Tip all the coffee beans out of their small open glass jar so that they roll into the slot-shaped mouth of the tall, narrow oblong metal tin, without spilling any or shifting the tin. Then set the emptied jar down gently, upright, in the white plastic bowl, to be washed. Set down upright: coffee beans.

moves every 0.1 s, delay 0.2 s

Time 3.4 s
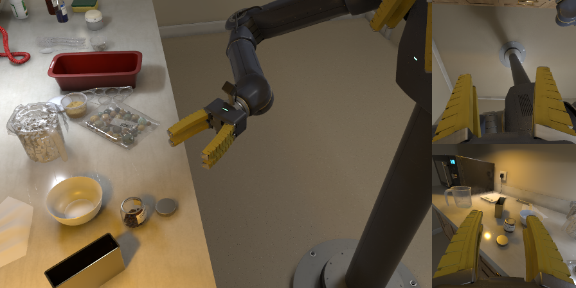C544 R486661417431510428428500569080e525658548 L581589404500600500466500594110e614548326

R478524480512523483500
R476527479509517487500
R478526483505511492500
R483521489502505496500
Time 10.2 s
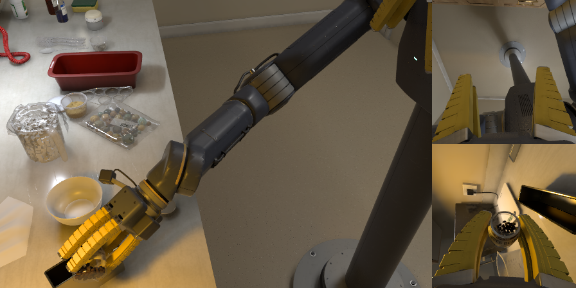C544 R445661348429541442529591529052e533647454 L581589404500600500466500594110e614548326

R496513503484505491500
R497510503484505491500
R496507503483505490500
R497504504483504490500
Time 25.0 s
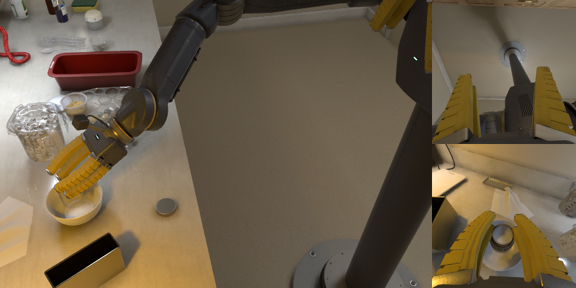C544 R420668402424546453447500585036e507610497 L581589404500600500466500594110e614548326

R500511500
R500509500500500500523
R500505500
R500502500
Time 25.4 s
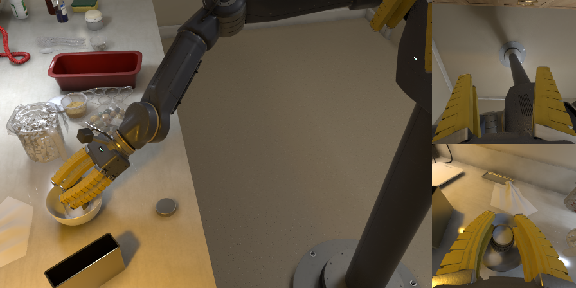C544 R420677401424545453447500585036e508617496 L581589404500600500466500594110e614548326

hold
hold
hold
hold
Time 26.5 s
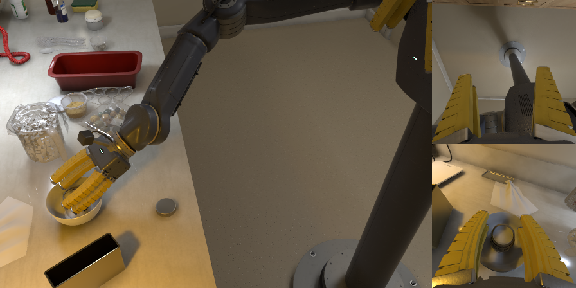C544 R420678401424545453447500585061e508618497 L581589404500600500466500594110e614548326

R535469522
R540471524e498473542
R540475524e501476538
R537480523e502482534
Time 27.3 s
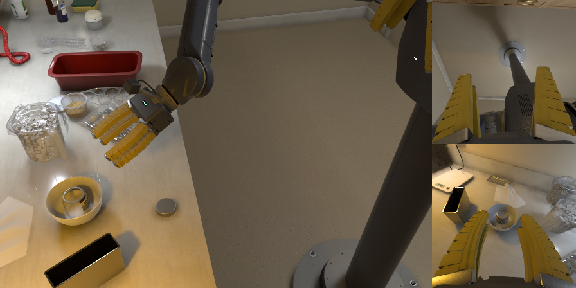C544 R445657417424545453448500585061e507601524 L581589404500600500466500594110e614548326

hold
R500501500
hold
hold
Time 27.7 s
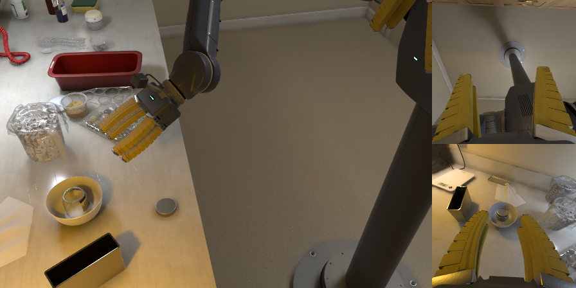C544 R447656418424545453447500585061e507600526 L581589404500600500466500594110e614548326

hold
hold
hold
hold
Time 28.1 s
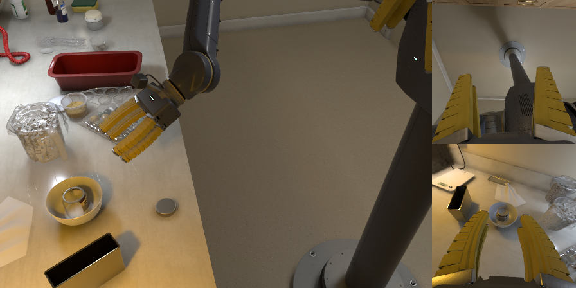C544 R447656418424545453447500585061e507600526 L581589404500600500466500594110e614548326

hold
hold
hold
hold
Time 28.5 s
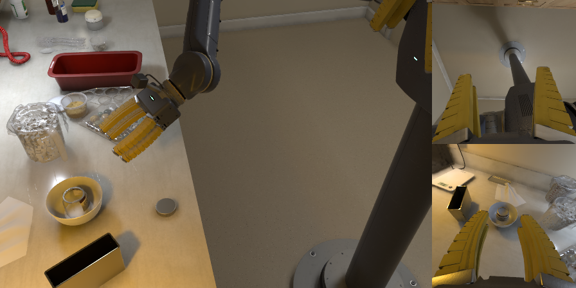C544 R447656418424545453447500585061e507600526 L581589404500600500466500594110e614548326

done
